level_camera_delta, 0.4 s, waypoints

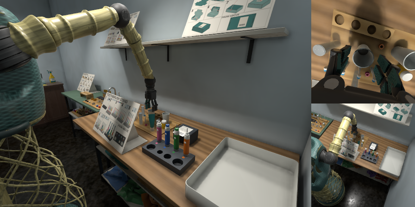R -47 426 1132, 0 100 0, 69 0 -72, 71. Base. Camera 1335, -1 32 95, 100 2 0

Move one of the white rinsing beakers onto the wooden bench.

R500529500500500500500 B500500500
